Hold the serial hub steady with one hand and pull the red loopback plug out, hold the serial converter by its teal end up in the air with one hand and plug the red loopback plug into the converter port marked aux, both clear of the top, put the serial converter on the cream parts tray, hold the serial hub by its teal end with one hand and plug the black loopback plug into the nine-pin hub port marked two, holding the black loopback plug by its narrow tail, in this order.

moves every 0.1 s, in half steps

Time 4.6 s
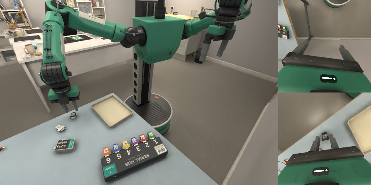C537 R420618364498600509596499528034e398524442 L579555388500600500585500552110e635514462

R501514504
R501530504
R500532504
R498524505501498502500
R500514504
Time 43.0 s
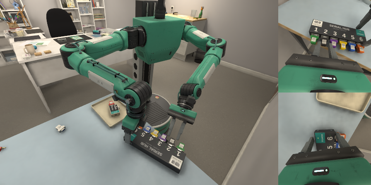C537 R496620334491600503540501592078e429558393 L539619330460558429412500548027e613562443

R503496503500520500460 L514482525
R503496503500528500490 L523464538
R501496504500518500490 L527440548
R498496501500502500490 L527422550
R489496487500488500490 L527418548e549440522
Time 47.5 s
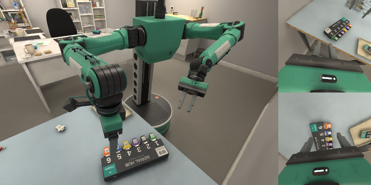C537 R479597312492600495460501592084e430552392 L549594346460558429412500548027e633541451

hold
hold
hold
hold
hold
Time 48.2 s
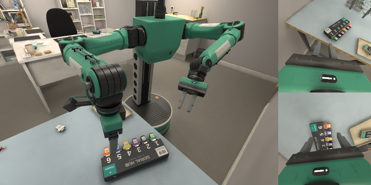C537 R479597312492600496460501592084e430552392 L549594346460558429412500548027e633541451

done
